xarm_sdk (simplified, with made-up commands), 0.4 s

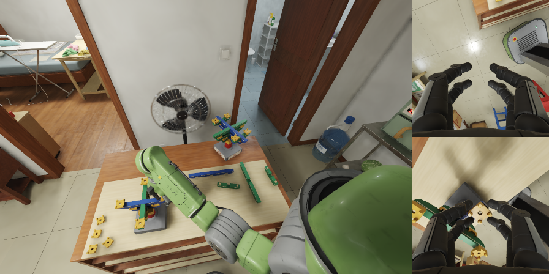R 466 -10 1016, 0 2 -100, -85 -53 -1, 25, tips 18 -21 147, 18 20 147, -18 21 147, -18 -21 147. L 328 499 1045, 0 0 -100, -55 -84 0, 31, tips 18 24 146, 18 -23 146, -18 -24 147, -18 24 146. Base. Head -25 45. Camera 107 -33 1684, 64 -30 -70, -42 -91 0
right.set_servo_cartesian([466.2, -9.6, 1016.3, -179.6, 0.9, -58.0])
right.set_gripper_position(170)
right.move_thumb(18.4, -20.8, 146.8)
right.move_index(18.4, 20.4, 146.6)
right.move_middle(-18.4, 20.9, 146.7)
right.move_ring(-18.4, -21.0, 146.7)
left.set_servo_cartesian([327.6, 499.1, 1045.0, -180.0, 0.0, -33.2])
left.set_gripper_position(210)
left.move_thumb(18.1, 23.8, 146.4)
left.move_index(18.4, -23.4, 146.4)
left.move_middle(-18.4, -24.1, 146.6)
left.move_ring(-18.4, 23.6, 146.5)
base.move(0.0, 0.0, 0.0)
head.move(-25.1, 44.6)

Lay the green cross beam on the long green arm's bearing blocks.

right.set_servo_cartesian([465.6, -11.5, 1043.9, -179.6, 0.9, -58.0])
right.set_gripper_position(213)
right.move_thumb(18.9, -23.7, 146.8)
right.move_index(18.4, 23.3, 146.5)
right.move_middle(-18.4, 23.6, 146.4)
right.move_ring(-18.4, -24.1, 146.4)
left.set_servo_cartesian([327.7, 499.3, 1044.9, -179.9, 0.1, -33.2])
left.set_gripper_position(214)
left.move_thumb(18.1, 23.8, 146.5)
left.move_index(18.4, -23.5, 146.3)
left.move_middle(-18.4, -24.2, 146.5)
left.move_ring(-18.4, 23.3, 146.4)
base.move(0.0, 0.1, 0.0)
head.move(-25.0, 44.6)
